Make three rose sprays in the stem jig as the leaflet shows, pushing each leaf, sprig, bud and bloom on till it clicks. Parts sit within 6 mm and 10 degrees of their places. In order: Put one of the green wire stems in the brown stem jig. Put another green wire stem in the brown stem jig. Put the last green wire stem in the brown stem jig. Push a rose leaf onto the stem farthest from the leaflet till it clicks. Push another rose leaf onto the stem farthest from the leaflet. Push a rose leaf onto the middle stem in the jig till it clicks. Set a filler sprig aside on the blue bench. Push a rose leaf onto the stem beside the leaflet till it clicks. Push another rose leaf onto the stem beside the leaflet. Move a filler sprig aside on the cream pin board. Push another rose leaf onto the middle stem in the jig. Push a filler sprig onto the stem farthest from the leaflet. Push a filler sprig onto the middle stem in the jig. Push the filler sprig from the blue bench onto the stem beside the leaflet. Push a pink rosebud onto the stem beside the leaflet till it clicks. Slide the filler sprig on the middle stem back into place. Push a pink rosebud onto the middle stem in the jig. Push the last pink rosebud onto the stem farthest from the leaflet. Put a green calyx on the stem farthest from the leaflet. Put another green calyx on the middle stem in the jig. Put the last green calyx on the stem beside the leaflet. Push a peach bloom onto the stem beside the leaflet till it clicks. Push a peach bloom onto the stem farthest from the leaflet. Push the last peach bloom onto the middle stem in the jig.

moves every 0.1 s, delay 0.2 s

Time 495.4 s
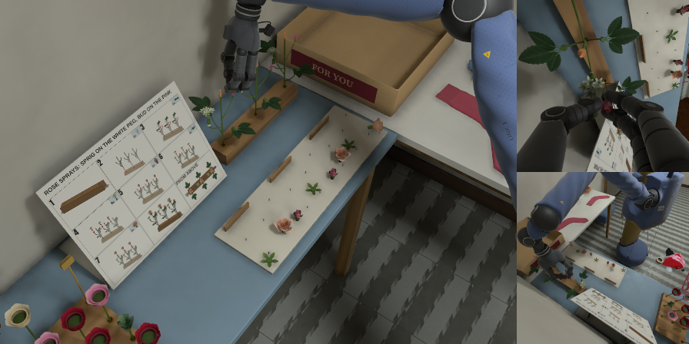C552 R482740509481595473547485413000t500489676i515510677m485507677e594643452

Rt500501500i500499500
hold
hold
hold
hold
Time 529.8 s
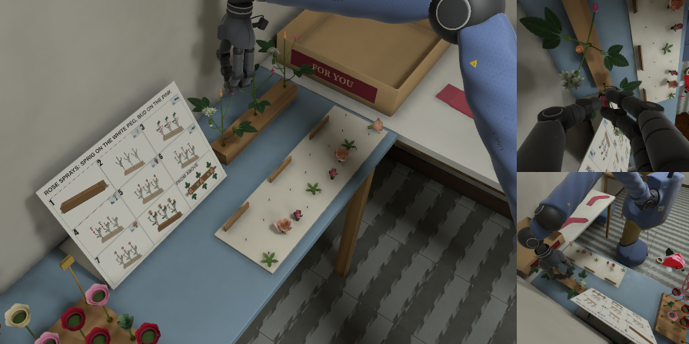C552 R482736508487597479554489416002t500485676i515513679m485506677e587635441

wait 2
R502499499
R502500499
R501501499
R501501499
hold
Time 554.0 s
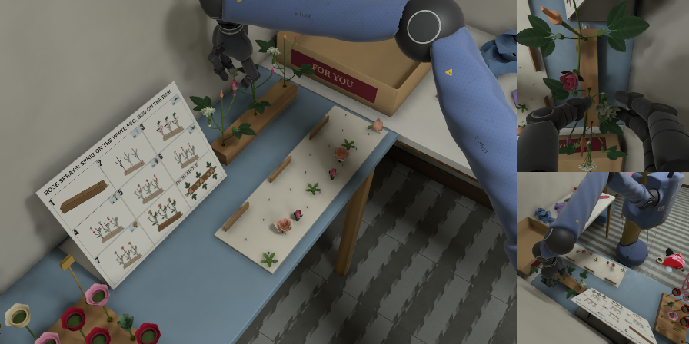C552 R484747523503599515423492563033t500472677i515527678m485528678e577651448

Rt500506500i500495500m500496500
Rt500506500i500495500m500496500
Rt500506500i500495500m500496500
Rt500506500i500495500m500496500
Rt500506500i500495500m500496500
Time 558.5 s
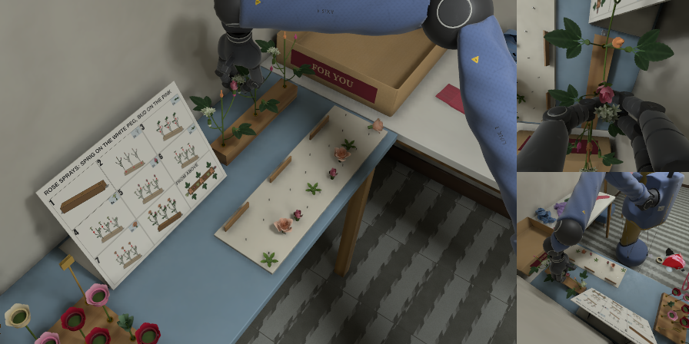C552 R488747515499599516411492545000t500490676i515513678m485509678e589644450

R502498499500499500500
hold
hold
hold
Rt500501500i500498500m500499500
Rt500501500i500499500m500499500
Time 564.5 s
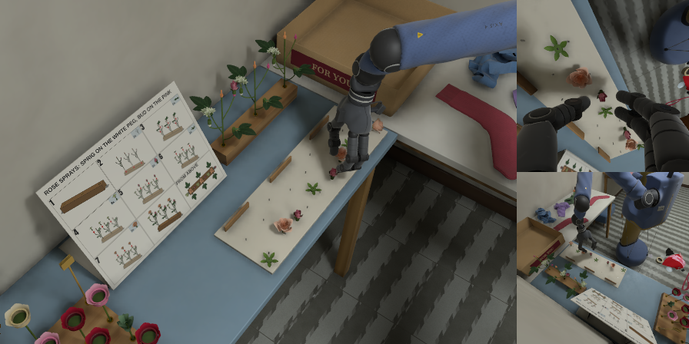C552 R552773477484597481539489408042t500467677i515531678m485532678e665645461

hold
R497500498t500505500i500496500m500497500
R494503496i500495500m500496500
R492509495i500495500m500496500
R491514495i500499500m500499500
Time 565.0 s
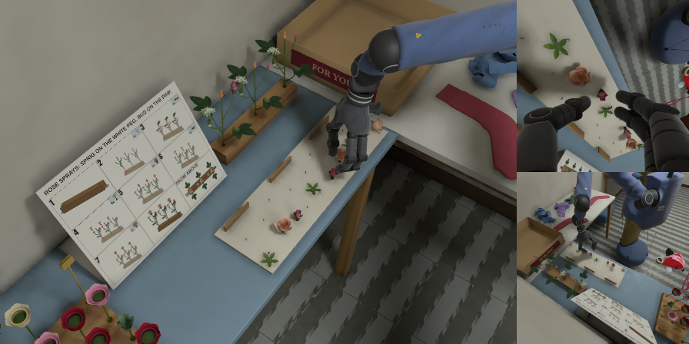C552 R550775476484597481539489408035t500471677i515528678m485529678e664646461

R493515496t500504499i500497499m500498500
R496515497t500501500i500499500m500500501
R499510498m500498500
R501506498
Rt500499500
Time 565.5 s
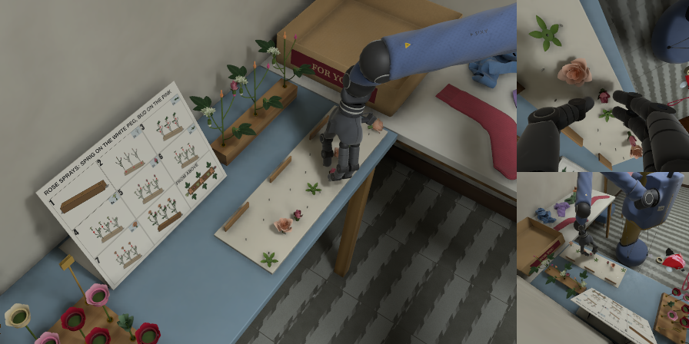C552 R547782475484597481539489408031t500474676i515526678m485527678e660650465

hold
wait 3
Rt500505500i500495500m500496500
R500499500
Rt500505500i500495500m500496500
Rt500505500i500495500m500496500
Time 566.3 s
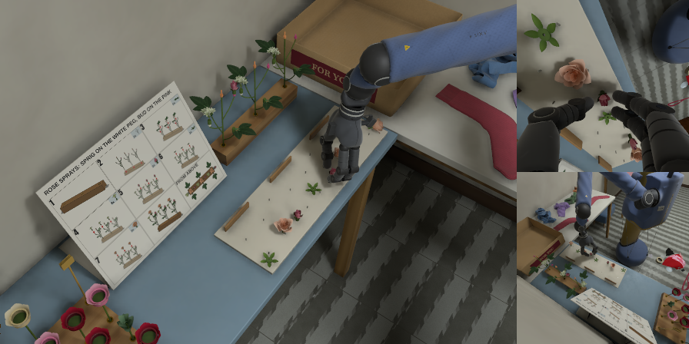C552 R547783475484597481539489408024t500477676i515522678m485523678e660650465

Rt500505500i500495500m500496500
Rt500505500i500495500m500496500
Rt500505500i500495500m500496500
Rt500502500i500498500m500496500
Rt500499500i500500499m500496500
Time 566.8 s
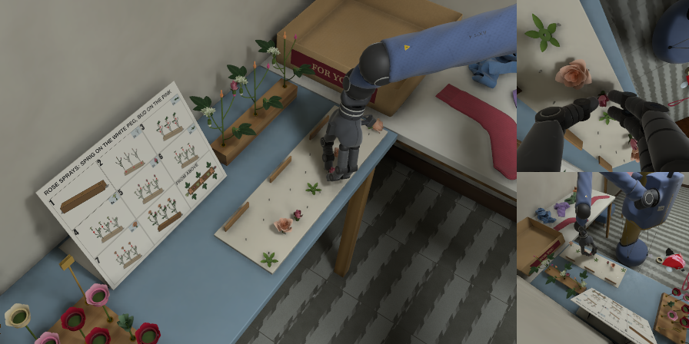C552 R547783475484597481539489408013t500482677i515517678m485518678e660650465

Ri500500499m500496500
Rm500496500
Rm500496500
Rm500496500
Rm500495500
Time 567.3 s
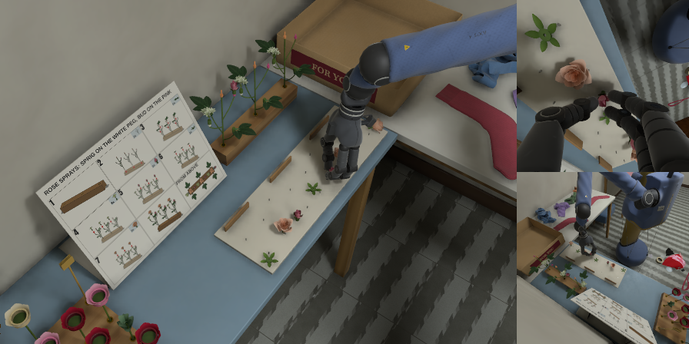C552 R547783475484597481539489408011t500481677i515517678m485513678e660650465

Rm500495500
Rt500502499i500499500m500500499
Rt500504498i500498499m500500499
Rt500504499
Ri500497499
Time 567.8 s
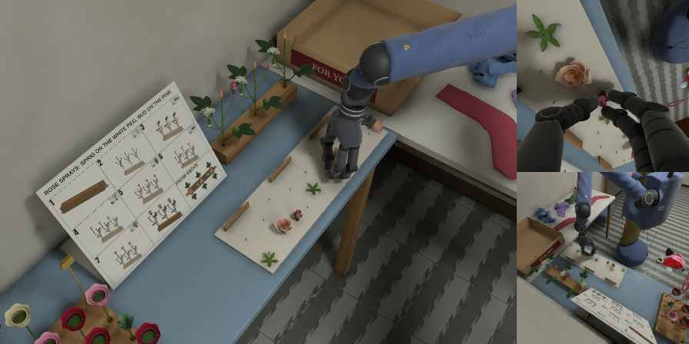C552 R547783475484597481539489408008t500482676i515517678m485509677e660650465

hold
hold
hold
hold
hold
hold
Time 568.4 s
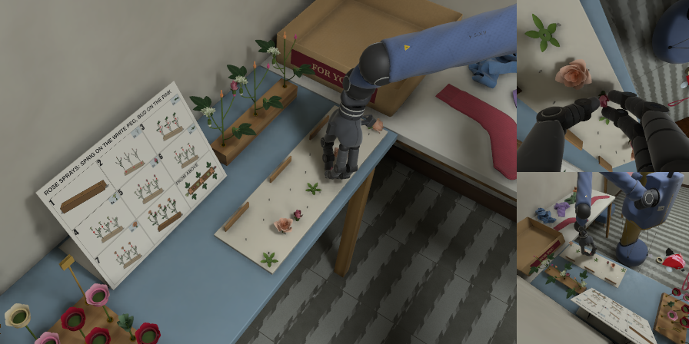C552 R547783475484597481539489408007t500484676i515517678m485509677e660650465

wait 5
R500498499
R500497499
R500494499
R500491499
R500488499
R500485499
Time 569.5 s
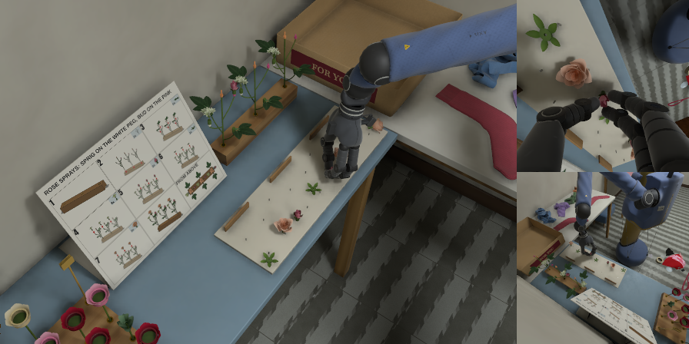C552 R547781475484597481539489408007t500484676i515517678m485509677e661649464

R500485499
R500488499
R500493499
hold
hold
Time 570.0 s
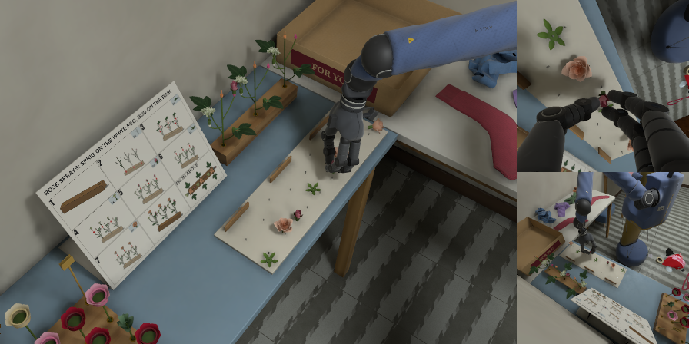C552 R547775475484597482539489408007t500484676i515517678m485509677e662647462

hold
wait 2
R496493504
R492486510501500500500
R485477520502499501500
R479470527
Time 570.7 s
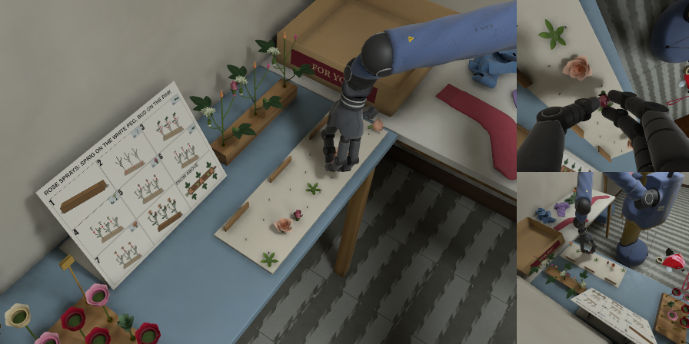C552 R546774476484597481539489408007t500484676i515517678m485509677e660646462

R476468531502499501500
R475469531502498501500
R475470532502498501500
R475471534502499501500
R474472536503499502500
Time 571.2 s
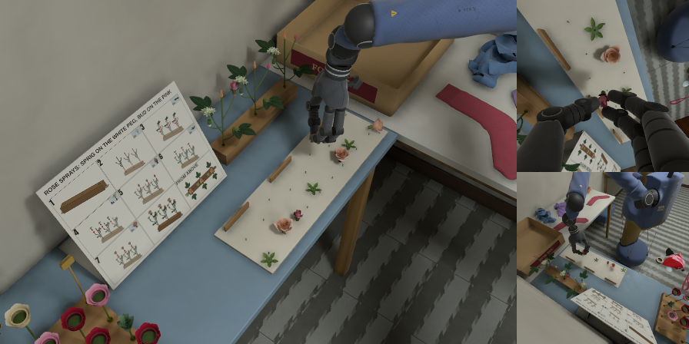C552 R534759491483597484541492409007t500484676i515517678m485509677e648640460

R473473536503498502500
R473473536
R473474535502499501500
R474475534503499502500
R474475535503498502500
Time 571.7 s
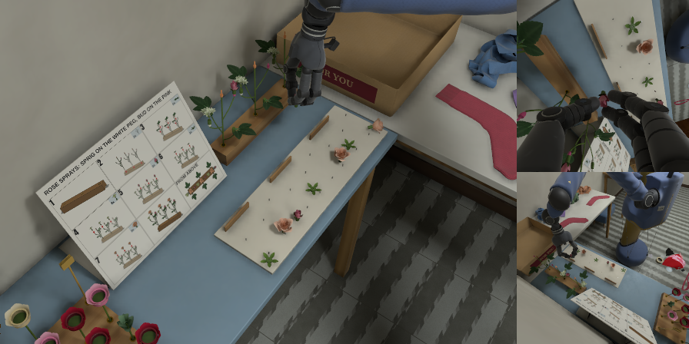C552 R519745510482597486544495410007t500484676i515517678m485509677e628638457

R474473535503498502500
R475474534
R481479526502499501500
R488485517502499501500
R495492508
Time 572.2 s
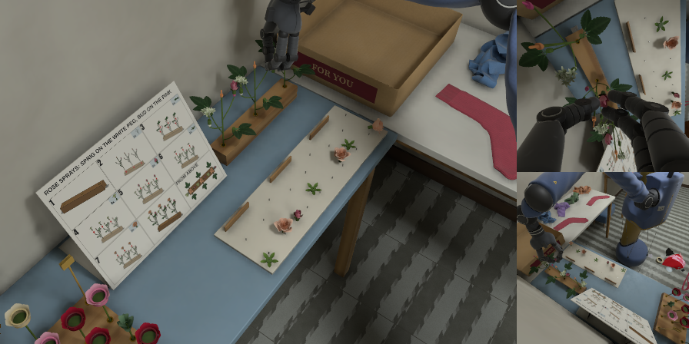C552 R505732529480597488547499412007t500484676i515517678m485509677e606639453

hold
R502498499501501501500
hold
hold
hold
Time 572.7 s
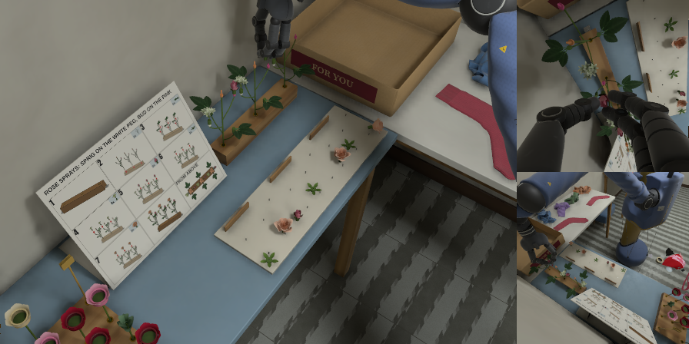C552 R502730532479597490547501412007t500484676i515517678m485509677e604639453

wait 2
R502498499
R503498500
hold
R502498499
hold
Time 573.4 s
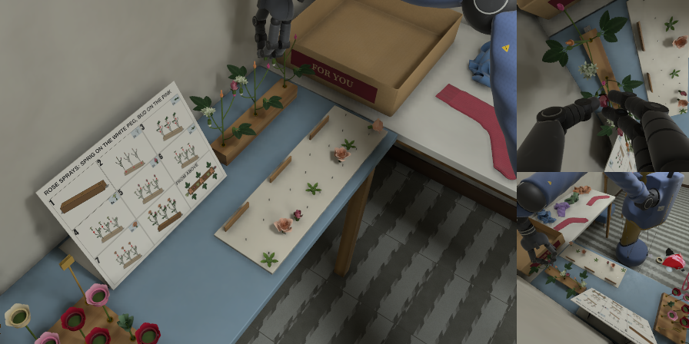C552 R503730532479597490547501412007t500484676i515517678m485509677e605639453

hold
R504500500500500501500
R507502501500500502500
R508503502499500503500
R506502501
R503503500
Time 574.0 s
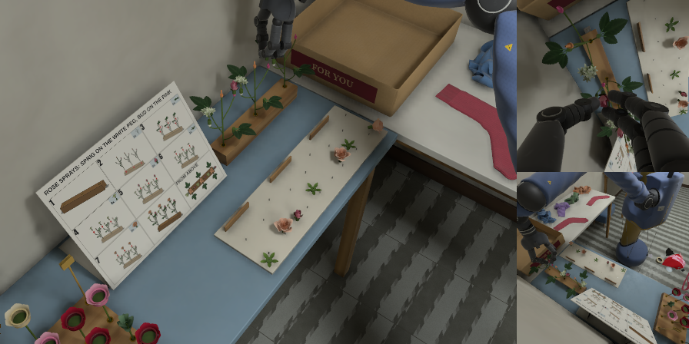C552 R505731533477597489547501412007t500484676i515517678m485509677e609640455

R501504499
R501504499
R502504499
R502503500500500501500
R501503501
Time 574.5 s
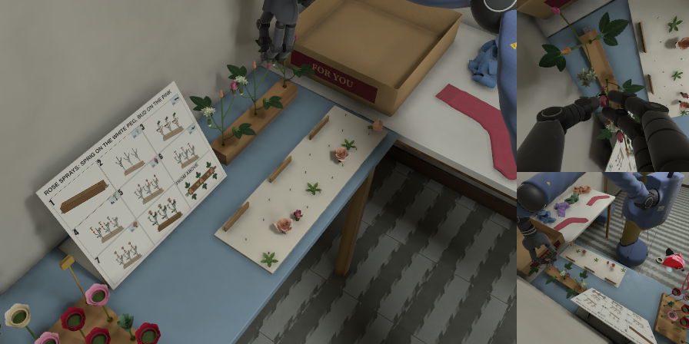C552 R505734533477597489547501412007t500484676i515517678m485509677e610641456

R501502503498500501500
R500501505497500500500
R500500507497500500500
R500500507497500500500
R501499505
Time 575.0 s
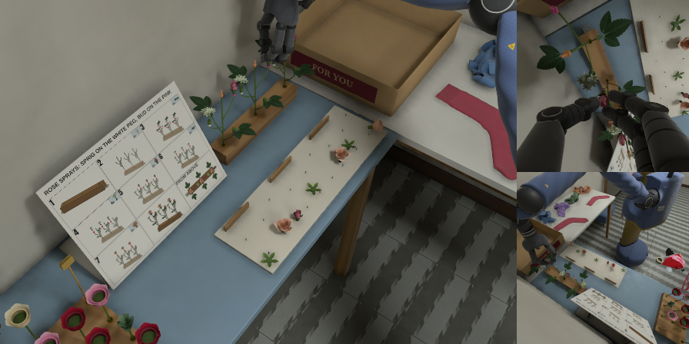C552 R505736535476596486547499412007t500484676i515517678m485509677e607644458

R501499503499500501500
hold
hold
hold
hold
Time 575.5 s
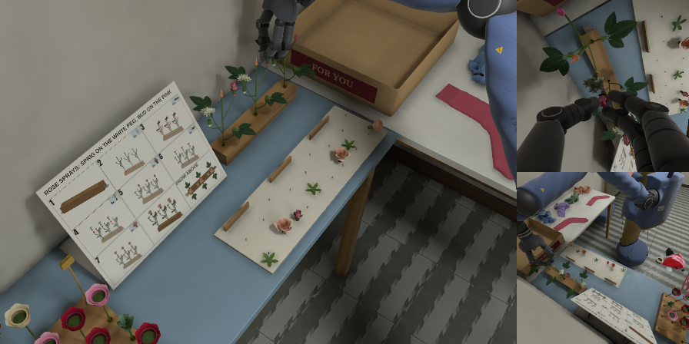C552 R504736537475596484547497412007t500484676i515517678m485509677e606646458

hold
R501500499i500496499m500499500
R501501499499500500500t500502499
R502501500498500501500
R502500500498500502500t500503499i500496499m500499500
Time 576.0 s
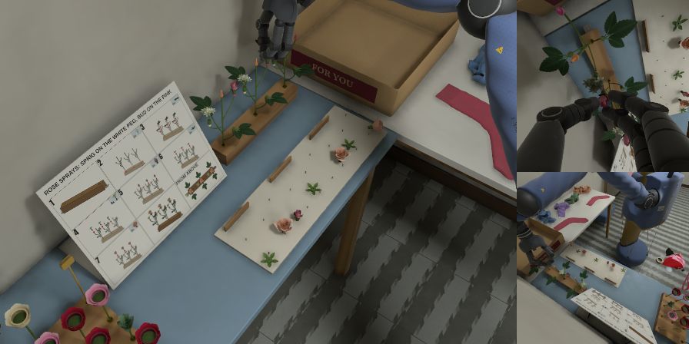C552 R504737537475595483547496412007t500484676i515517678m485508677e605647459

R501500500497500500500
R500500500497500496500
R498500499501500494500
R498499496505499495500
R501499495507499500500
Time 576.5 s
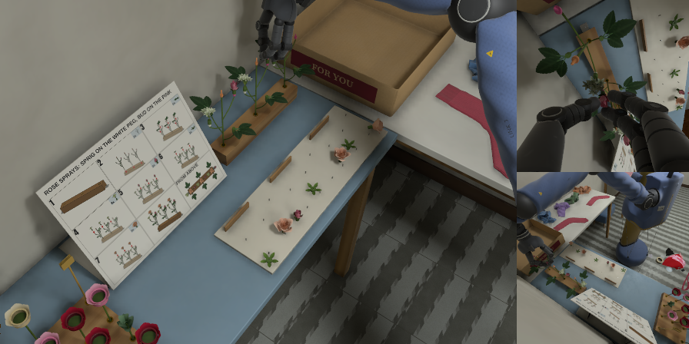C552 R504738538479596480547492412005t500485676i515517678m485507677e599648458

R504499496507500505500
R506499499503500508500
R505499501498500508500
R502500502493500504500
R500499502492500500500
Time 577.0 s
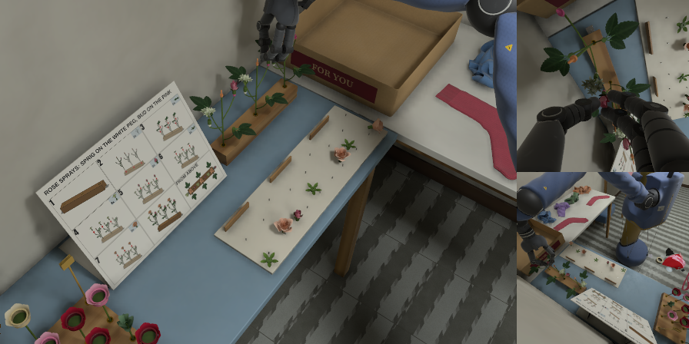C552 R505737537472595486547501412005t500484676i515517678m485507677e611646460

R498499500497500497500
R499498497502500496500
R500498496503500497500
hold
hold
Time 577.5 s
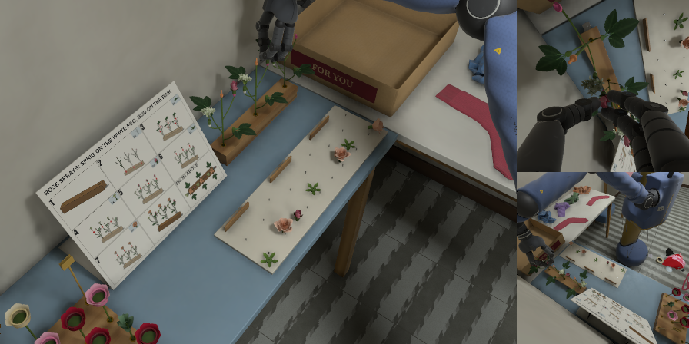C552 R504738537475595483547496412005t500485676i515517678m485507677e605647459

hold
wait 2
R502497499
R502496499
R501495499
R501494499i500495499
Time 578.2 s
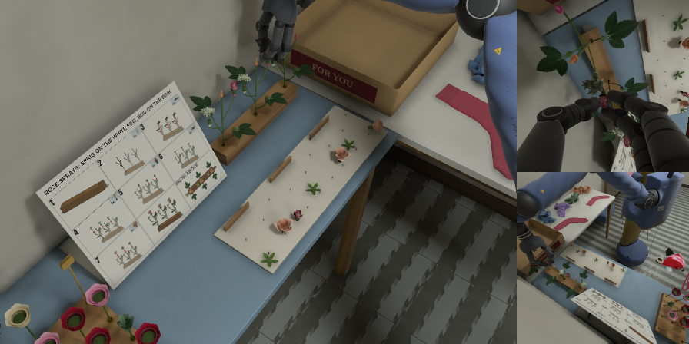C552 R504737537475595483547496412005t500485676i515517678m485507677e605647459

hold
hold
hold
hold
hold
R502500499
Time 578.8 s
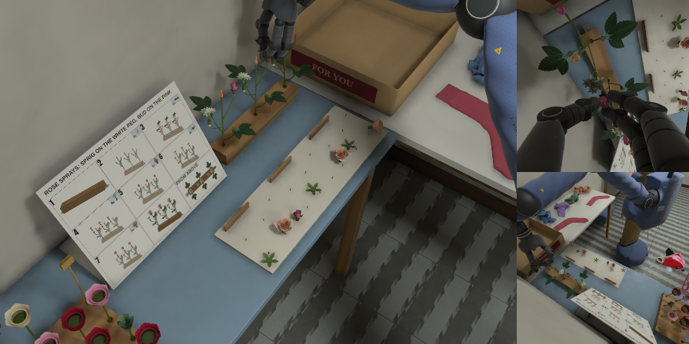C552 R504736537475595483547496412005t500484676i515516678m485507677e605646459

R502501499
R501502499
R501502499
hold
hold
hold
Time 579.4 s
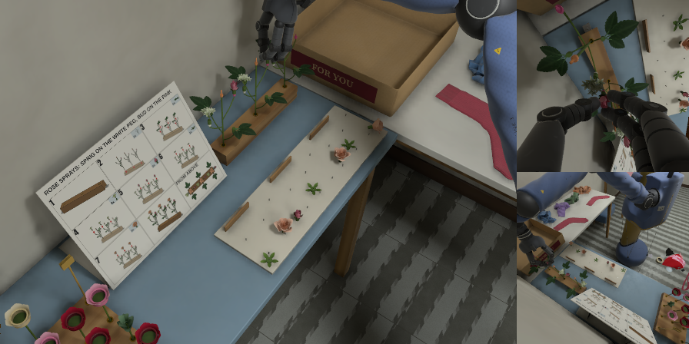C552 R504738537475595483547496412005t500484676i515516678m485507677e605647459

Rt500501500i500497499
Rt500499500i500499500
Rt500498500i500502500m500502500
Rt500497500i500503500m500503500
Rt500496500i500505500m500505500
Rt500492500i500508500m500513501
Rt500492500i500508500m500515501
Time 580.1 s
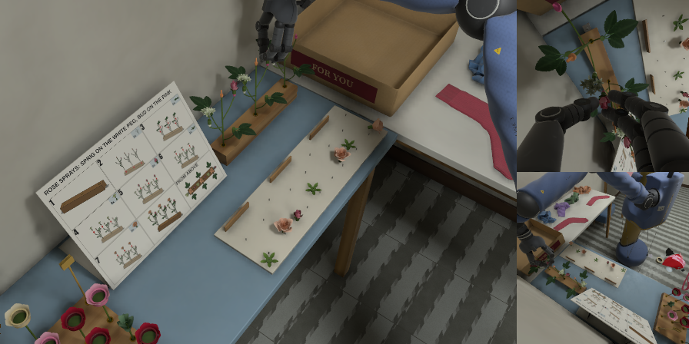C552 R504738537475595483547496412011t500481676i515519678m485510677e605647459

Rm500513501
Rt500497500
Ri500501500
hold
hold
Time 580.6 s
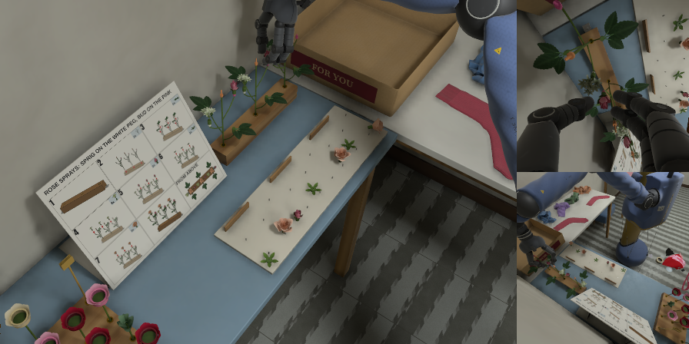C552 R504738537475595483547496412030t500473676i515526678m485526678e605647459

R501497499
R501495499
R501490499
R502484499
R503479493500499500500
R504477484500497499500
R506480473500495499500
